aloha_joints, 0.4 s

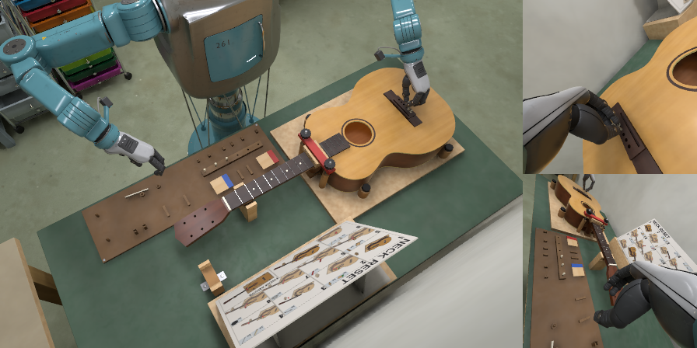R joints 118 104 -105 122 103 -63 -24, 366 -401 204, 0 0 -100, 77 64 0, 41, tips 15 19 125, 24 74 126, 6 74 125. L joints 73 71 -71 106 56 -59 40, 539 385 147, 4 5 -100, -100 0 -4, 0, tips 15 -40 124, 24 -55 125, 7 -55 125. Torso joints 317. Base. Camera 919 -389 1089, -38 24 -89, 52 85 0
[1.275, 1.246, -1.231, 1.843, 0.970, -1.021, 0.699, 0.00, 0.015, -0.040, 0.124, 0.024, -0.055, 0.125, 0.007, -0.055, 0.125, 2.052, 1.807, -1.830, 2.124, 1.794, -1.094, -0.418, 0.42, 0.015, 0.019, 0.125, 0.024, 0.074, 0.126, 0.006, 0.074, 0.125, 0.317, 0.000, 0.000, 0.000]

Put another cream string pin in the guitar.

[1.275, 1.245, -1.238, 1.841, 0.966, -1.015, 0.703, 0.00, 0.015, -0.041, 0.124, 0.023, -0.053, 0.124, 0.006, -0.053, 0.125, 2.052, 1.807, -1.831, 2.124, 1.794, -1.093, -0.419, 0.42, 0.015, 0.019, 0.125, 0.024, 0.074, 0.126, 0.006, 0.074, 0.125, 0.317, 0.000, 0.000, 0.000]
